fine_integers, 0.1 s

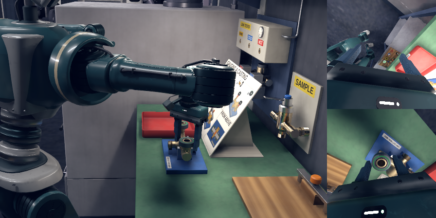R 339 -320 98, -2 0 -100, -4 100 0, 61. L 370 170 174, -2 1 -100, 89 -46 -2, 110. Base. Camera -455 -892 545, 72 61 -33, 65 -76 3
33935,-32028,9773,663,-31257,-50,6095,37040,17047,17421,-26710,-16197,158,11000,0,0,0

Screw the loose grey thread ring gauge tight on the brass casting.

33937,-32040,9782,8089,-30257,-92,6095,37039,17038,17434,-26712,-16197,154,11000,0,1,3
